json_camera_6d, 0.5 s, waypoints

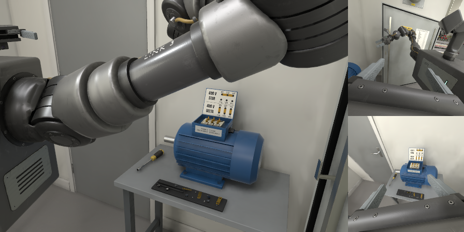R 55 -142 707, 11 18 98, 99 -3 -10, 110. L -466 -227 695, 83 27 -49, -55 33 -76, 110. Base. Camera 701, 2 -94 -33
{"right": {"position": [0.055, -0.142, 0.707], "rotation": [-0.015, -0.983, 0.182, 0.994, -0.034, -0.103], "gripper": 0.110}, "left": {"position": [-0.466, -0.227, 0.695], "rotation": [0.042, -0.906, -0.420, -0.554, 0.329, -0.765], "gripper": 0.110}, "base": [0.000, 0.000, 0.000]}

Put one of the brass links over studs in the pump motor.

{"right": {"position": [0.056, -0.142, 0.712], "rotation": [-0.014, -0.982, 0.187, 0.994, -0.034, -0.102], "gripper": 0.110}, "left": {"position": [-0.465, -0.228, 0.700], "rotation": [0.044, -0.909, -0.416, -0.554, 0.324, -0.767], "gripper": 0.110}, "base": [0.100, -0.007, -0.136]}
